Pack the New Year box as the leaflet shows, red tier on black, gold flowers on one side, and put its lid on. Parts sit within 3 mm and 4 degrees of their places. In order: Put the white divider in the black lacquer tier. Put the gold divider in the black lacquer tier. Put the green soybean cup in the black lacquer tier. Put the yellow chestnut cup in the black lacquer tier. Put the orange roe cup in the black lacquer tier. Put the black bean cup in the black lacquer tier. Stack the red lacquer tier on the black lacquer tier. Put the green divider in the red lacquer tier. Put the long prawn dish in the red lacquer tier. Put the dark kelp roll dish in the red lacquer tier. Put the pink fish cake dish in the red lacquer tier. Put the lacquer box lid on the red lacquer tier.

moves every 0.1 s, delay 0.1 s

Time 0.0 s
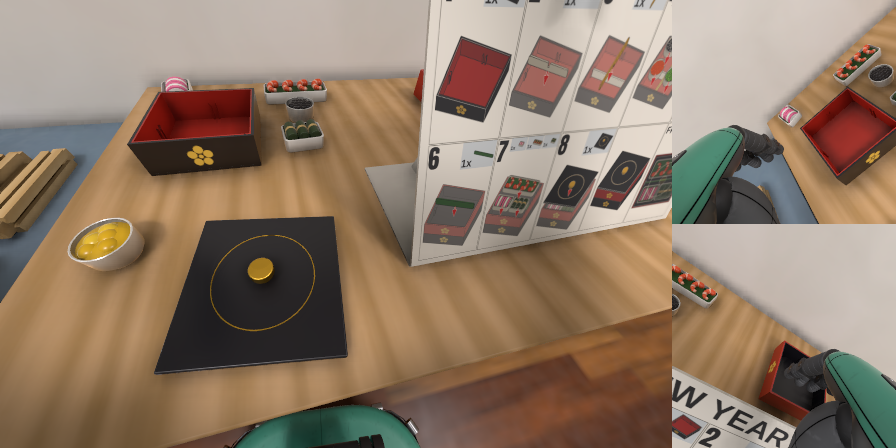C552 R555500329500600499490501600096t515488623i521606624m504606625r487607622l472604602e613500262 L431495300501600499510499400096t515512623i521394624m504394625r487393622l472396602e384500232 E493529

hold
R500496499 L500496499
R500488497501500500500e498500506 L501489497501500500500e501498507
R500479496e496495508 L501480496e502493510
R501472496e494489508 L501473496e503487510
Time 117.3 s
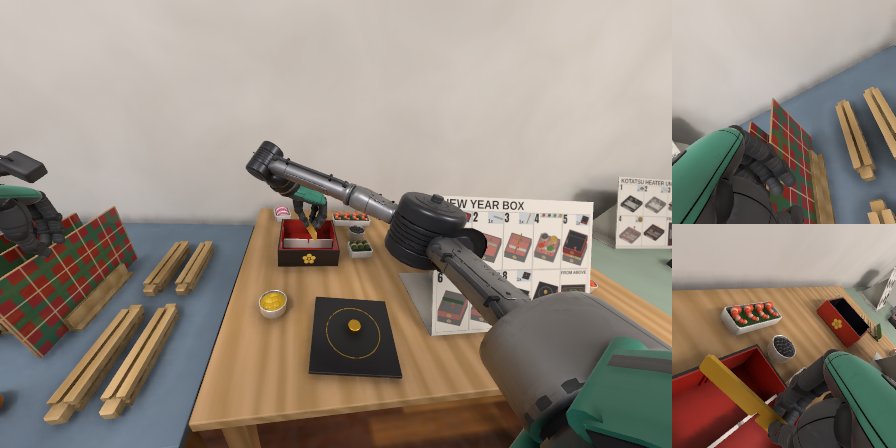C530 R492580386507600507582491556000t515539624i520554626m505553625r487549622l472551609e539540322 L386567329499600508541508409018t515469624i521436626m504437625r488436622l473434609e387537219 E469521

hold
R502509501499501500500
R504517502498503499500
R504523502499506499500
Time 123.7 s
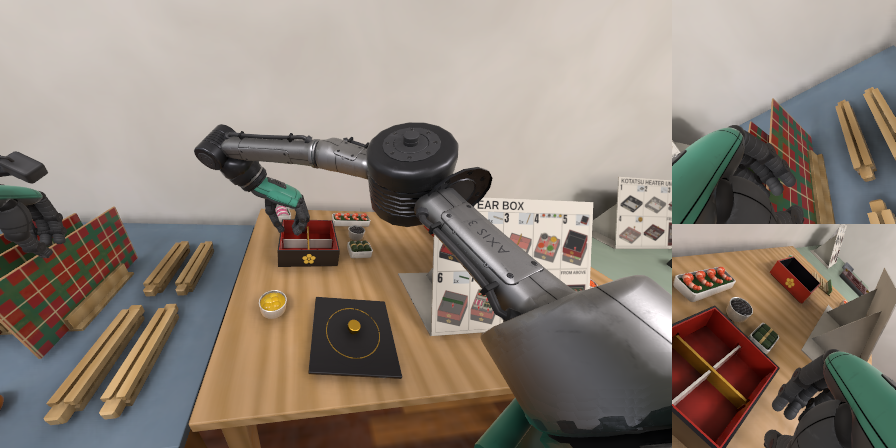C530 R481572366509600502595491530018t515530624i520563626m504563626r487563621l472566609e526518316 L386567329499600508541508409018t515469624i521436626m504437625r488436622l473434609e387537219 E469521

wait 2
B498497502
B496491504
B493485507
B491479510
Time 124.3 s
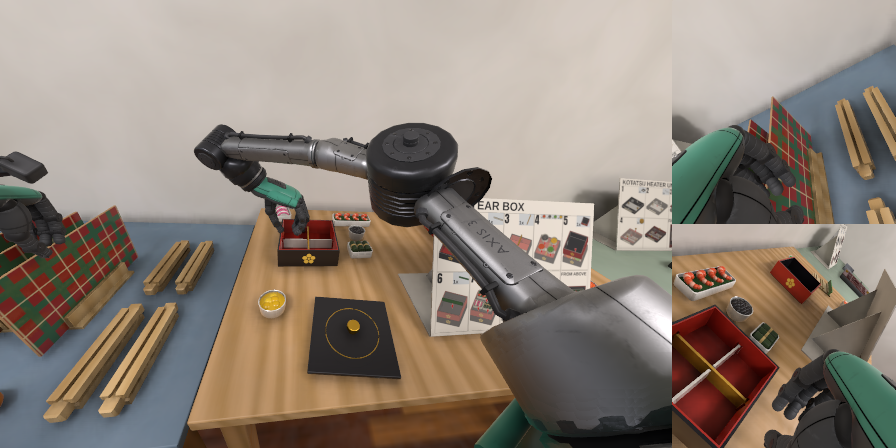C530 R481572366510600502595490530018t515530624i520563626m504563626r487563621l472566609e526518316 L386567329499600508541508409018t515469624i521436626m504437625r488436622l473434609e387537219 E469521

B488473513
B486468516
B483463518
B482458521
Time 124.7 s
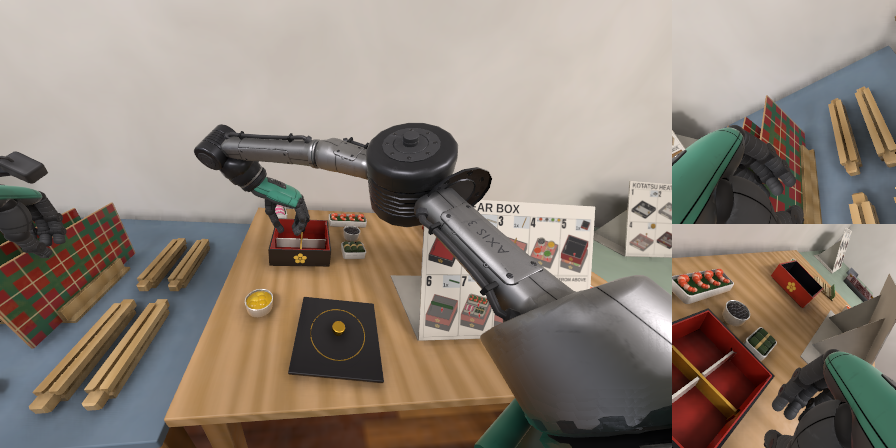C530 R481572366509600502595491530018t515530624i520563626m504563626r487563621l472566609e526518316 L386567329499600508541508409018t515469624i521436626m504437625r488436622l473434609e388537219 E469521

B480454523
B478451525
B476447526
B476444527
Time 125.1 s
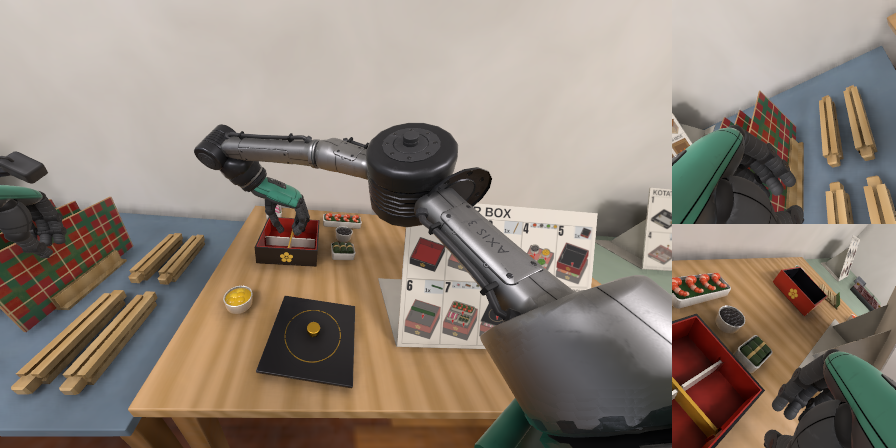C530 R481572366509600502595491530018t515530624i520563626m504563626r487563621l472566609e526518316 L386567329499600508541508409018t515469624i521436626m504437625r488436622l473434609e388537219 E469521

B475442528
B474440529
B474439530
R501499500 B474439530
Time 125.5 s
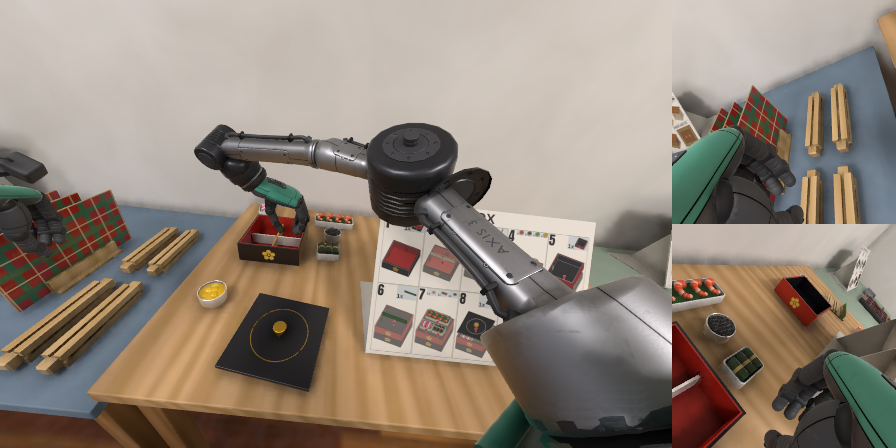C530 R481572366509600502595491530018t515530624i520563626m504563626r487563621l472566609e526519316 L386567329499600508541508409018t515469624i521436626m504437625r488436622l473434609e387537219 E469521

B474440529
B474441529
B475442528
B476444528
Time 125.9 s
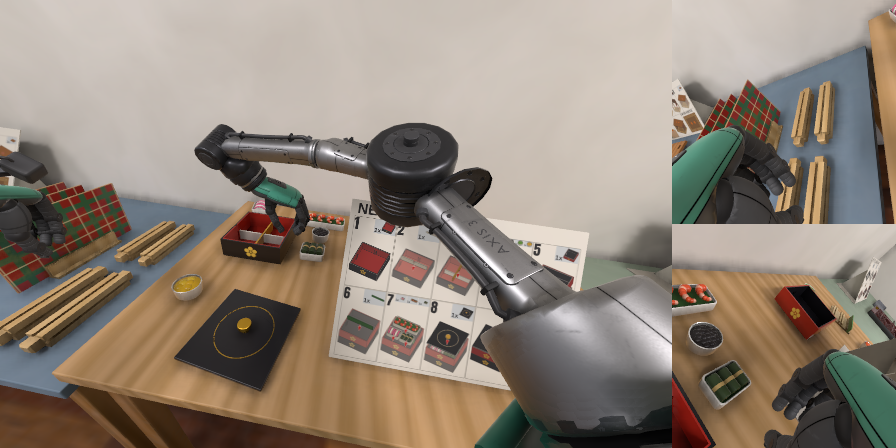C530 R481572366509600502595491530018t515530624i520563626m504563626r487563621l472566609e526518316 L386567329499600508541508409018t515469624i521436626m504437625r488436622l473434609e387537219 E469521

B477447526
B479451524
B480455522
B482459520
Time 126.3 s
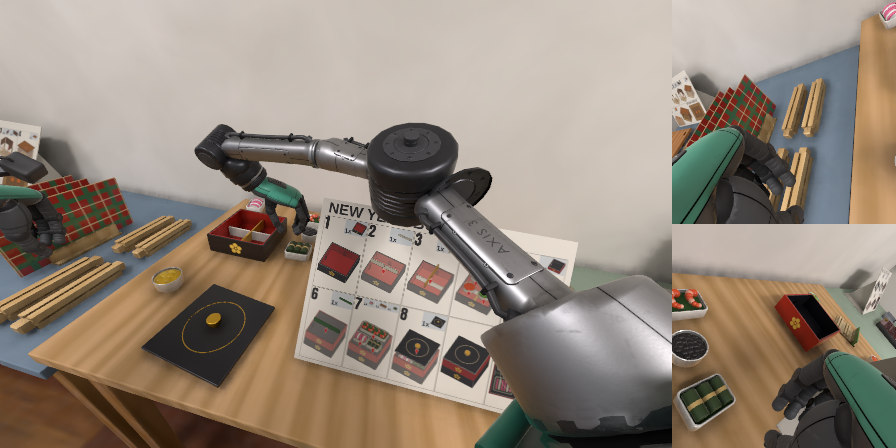C530 R481572366509600502595491530018t515530624i520563626m504563626r487563621l472566609e525518316 L386567329499600508541508409018t515469624i521436626m504437625r488436622l473434609e387537219 E469521

B484464518
B486469515
B488474513
B491480510
